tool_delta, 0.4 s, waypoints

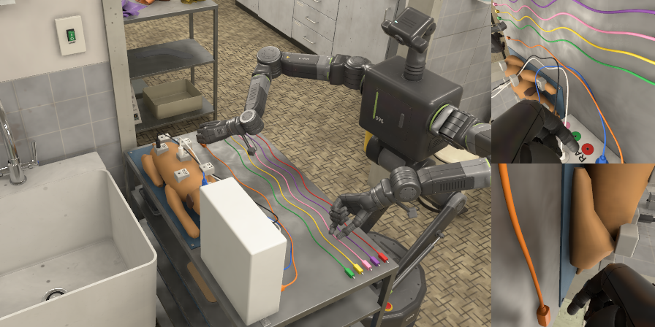R -114 1098 1610, -46 54 71, -83 2 -55, 11, tips 14 29 124, 15 65 126, 7 44 74, -10 40 66, -21 39 59. L 281 986 1012, -63 54 -56, 42 -37 -83, 10, tips 15 -29 124, 15 -64 125, 7 -44 74, -10 -40 66, -21 -39 59. Base. Camera 1141, 2 60 80, 100 -4 0

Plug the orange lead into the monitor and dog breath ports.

R517501513500501500501t500500500i500501500m500500500r500500500l500500500 L500500500500500500501t500500500i500499500m500500500r500500500l500500500 B500500500
